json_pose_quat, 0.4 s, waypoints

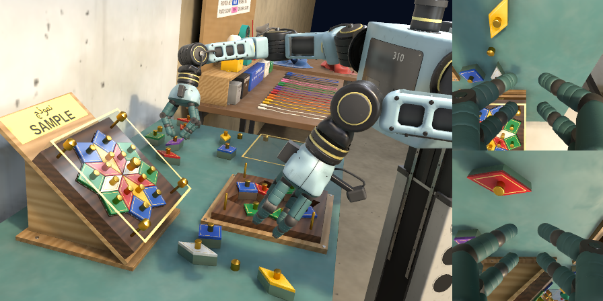R 525 -297 107, 20 38 -90, -88 47 1, 20, tips 18 -18 131, 19 18 131, -19 18 131, -19 -18 131. L 474 290 175, 37 -21 -91, 50 87 0, 21, tips 19 19 131, 19 -19 131, -19 -19 131, -19 19 131. Base. Camera 741 875 522, -27 -89 -36, -96 25 10
{"right": {"position": [0.525, -0.297, 0.107], "rotation": [0.187, -0.501, 0.837, 0.116], "gripper": 0.020, "thumb": [0.018, -0.018, 0.131], "index": [0.019, 0.018, 0.131], "middle": [-0.019, 0.018, 0.131], "ring": [-0.019, -0.018, 0.131]}, "left": {"position": [0.474, 0.290, 0.175], "rotation": [0.208, 0.252, 0.943, -0.055], "gripper": 0.021, "thumb": [0.019, 0.019, 0.131], "index": [0.019, -0.019, 0.131], "middle": [-0.019, -0.019, 0.131], "ring": [-0.019, 0.019, 0.131]}, "base": [0.000, 0.000, 0.000]}

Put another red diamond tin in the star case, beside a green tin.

{"right": {"position": [0.551, -0.328, 0.072], "rotation": [0.191, -0.449, 0.867, 0.099], "ring": [-0.019, -0.019, 0.131]}}
